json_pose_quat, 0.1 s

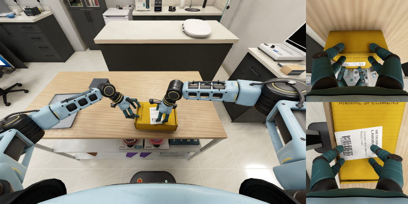R 440 -45 97, 4 23 -97, 100 -5 3, 60, tips 18 -38 131, 19 38 131, -19 38 131, -19 -41 131. L 473 103 83, 0 -53 -85, 100 -5 3, 56, tips 19 36 131, 19 -36 131, -19 -37 131, -19 37 131. Base. Head 0 52. Camera 121 -2 626, 62 0 -79, 0 -100 0
{"right": {"position": [0.440, -0.045, 0.097], "rotation": [0.069, -0.718, -0.686, -0.096], "gripper": 0.060, "thumb": [0.018, -0.038, 0.131], "index": [0.019, 0.038, 0.131], "middle": [-0.019, 0.038, 0.131], "ring": [-0.019, -0.041, 0.131]}, "left": {"position": [0.473, 0.103, 0.083], "rotation": [0.200, 0.700, 0.658, -0.190], "gripper": 0.056, "thumb": [0.019, 0.036, 0.131], "index": [0.019, -0.036, 0.131], "middle": [-0.019, -0.037, 0.131], "ring": [-0.019, 0.037, 0.131]}, "base": [0.000, 0.000, 0.000], "head": [-0.002, 0.909]}

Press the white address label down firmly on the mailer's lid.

{"right": {"position": [0.443, -0.037, 0.087], "rotation": [0.064, -0.720, -0.683, -0.109], "index": [0.019, 0.039, 0.131], "ring": [-0.019, -0.038, 0.133]}, "left": {"position": [0.472, 0.103, 0.071], "rotation": [0.182, 0.700, 0.663, -0.194], "index": [0.019, -0.037, 0.131], "middle": [-0.019, -0.034, 0.132], "ring": [-0.019, 0.033, 0.132]}}
